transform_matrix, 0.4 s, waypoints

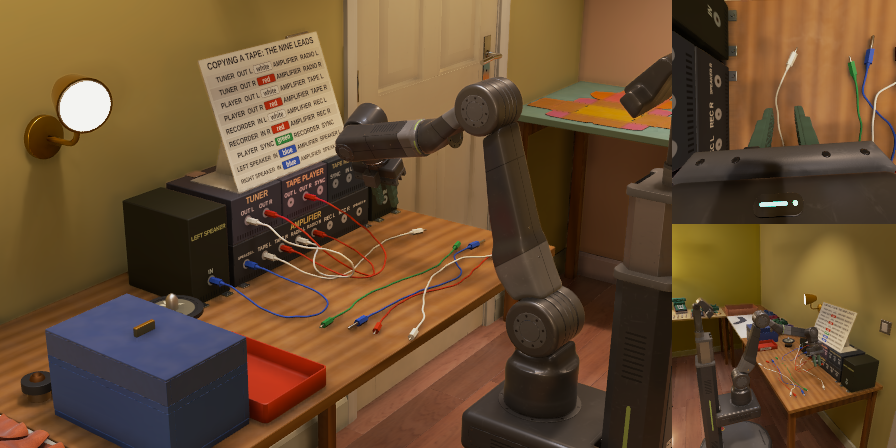R 563 -171 918, 4 -42 -91, -100 -10 0, 26. Base. Camera -775 1728 1738, 58 -74 -35, -79 -62 -1
matrix: 0.087 -0.995 0.040 0.563 -0.902 -0.096 -0.421 -0.171 0.423 0.000 -0.906 0.918; gripper: 0.026
base: 0.000 0.000 0.000

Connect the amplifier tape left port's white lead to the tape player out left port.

matrix: -0.329 -0.933 -0.144 0.554 -0.855 0.360 -0.374 -0.230 0.401 0.000 -0.916 0.868
